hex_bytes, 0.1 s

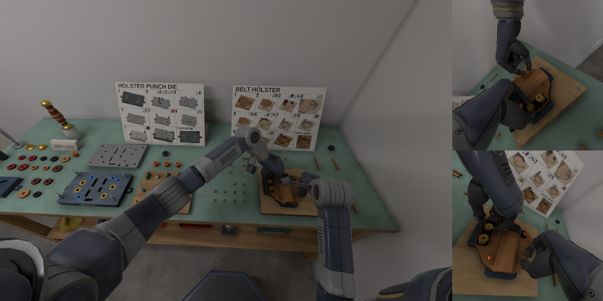R 278 582 306, -1 100 -1, 32 1 95, 0, tips 18 38 123, 17 61 124, 6 44 64, -10 42 57, -22 42 52. L 176 590 367, -1 100 0, -98 -1 21, 6, tips 17 -34 124, 15 -65 125, 7 -45 63, -9 -43 56, -22 -42 51. Base. Head 3 48. Camera 640, 0 74 67, 100 0 0

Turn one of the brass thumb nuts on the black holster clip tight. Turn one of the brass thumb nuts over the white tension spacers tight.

7BE8037CD80A7FA593ECA7F57DA8078008008008008008278017FF81B7FB80081A8008008008068055A5F057F381880880080C8077FA8008487FA80D841804812836800800800800800
